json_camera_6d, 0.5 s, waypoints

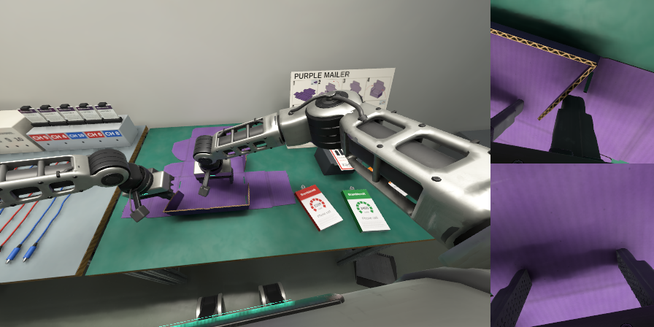R -101 65 607, -2 48 88, -100 7 -5, 89. L -230 102 518, 21 45 87, -97 21 13, 0. Base. Head -9 50. Camera 521, 0 -65 -76
{"right": {"position": [-0.101, 0.065, 0.607], "rotation": [0.084, 0.877, -0.473, -0.996, 0.067, -0.054], "gripper": 0.089}, "left": {"position": [-0.230, 0.102, 0.518], "rotation": [0.127, 0.869, -0.479, -0.968, 0.213, 0.129], "gripper": 0.000}, "base": [0.000, 0.000, 0.000], "head": [-0.155, 0.871]}

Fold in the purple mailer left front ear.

{"right": {"position": [-0.101, 0.074, 0.618], "rotation": [0.085, 0.875, -0.477, -0.996, 0.068, -0.052], "gripper": 0.090}, "left": {"position": [-0.183, 0.132, 0.512], "rotation": [0.114, 0.837, -0.535, -0.966, 0.219, 0.136], "gripper": 0.000}, "base": [0.000, 0.000, 0.000], "head": [-0.155, 0.871]}
